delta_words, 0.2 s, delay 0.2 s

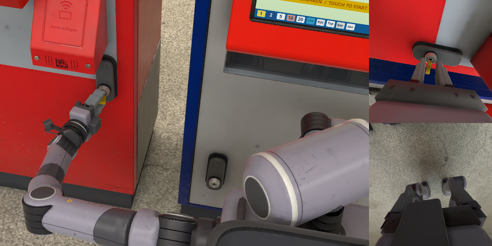R 335 1104 875, 0 100 0, 99 0 -17, 94. L -167 1141 1199, 35 1 94, -1 -100 2, 28. Camera 1750, 4 71 70, 100 -6 0

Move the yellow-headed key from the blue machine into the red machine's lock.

L left 13 near 50 tipaway 0 open 56
